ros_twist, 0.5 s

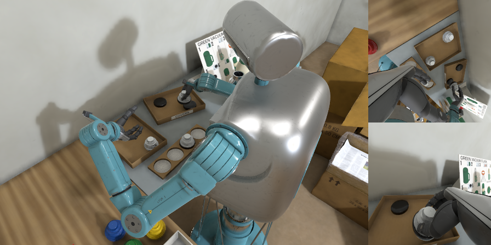R 485 -268 969, 45 24 -86, 49 -87 1, 42, tips 17 18 124, 23 74 125, 3 76 125. L 432 126 1136, 6 -100 0, -1 0 100, 86, tips 15 4 124, 21 -97 125, 4 -97 126. Base. Camera -115 601 1796, 41 -59 -70, -83 -56 -1

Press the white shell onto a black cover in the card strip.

right_twist: {linear: {x: -0.104, y: 0.072, z: 0.005}, angular: {x: 0.00, y: 0.00, z: 0.71}}
right_gripper: {position: 0.027}
right_thumb: {thumb_x: -0.001, thumb_y: -0.020, thumb_z: 0.012}
right_index: {index_x: 0.000, index_y: 0.013, index_z: 0.006}
right_middle: {middle_x: 0.000, middle_y: 0.004, middle_z: 0.003}
left_twist: {linear: {x: 0.000, y: 0.000, z: 0.000}, angular: {x: 0.00, y: 0.00, z: 0.00}}
left_gripper: {position: 0.086}
left_thumb: {thumb_x: 0.000, thumb_y: 0.000, thumb_z: 0.000}
left_index: {index_x: 0.000, index_y: 0.000, index_z: 0.000}
left_middle: {middle_x: 0.000, middle_y: 0.000, middle_z: 0.000}
cmd_vel: {linear: {x: 0.000, y: 0.000}, angular: {z: 0.000}}
